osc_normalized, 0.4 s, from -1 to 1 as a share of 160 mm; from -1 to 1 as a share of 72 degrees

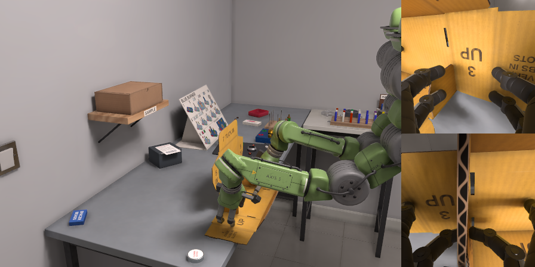R 521 -114 880, 42 -1 -91, 1 100 0, 126, tips 18 -78 146, 18 80 144, -18 6 138, -18 -7 138. L 527 170 904, 15 -47 -87, 9 88 -46, 60, tips 18 38 147, 18 -38 147, -18 -38 147, -18 38 146. Base. Camera 193 1173 1525, 38 -87 -31, -92 -40 -2

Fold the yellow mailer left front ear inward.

[0.000, 0.000, 0.000, 0.000, 0.000, 0.000, -1.00, 0.000, 0.000, 0.000, 0.000, 0.000, 0.000, 0.000, 0.000, 0.000, 0.000, 0.000, 0.000, -0.056, 0.045, 0.017, -0.052, 0.019, 0.000, 0.05, 0.000, 0.000, 0.000, 0.000, 0.000, 0.000, 0.000, 0.000, 0.000, 0.000, 0.000, 0.000, 0.000, 0.000, 0.000]
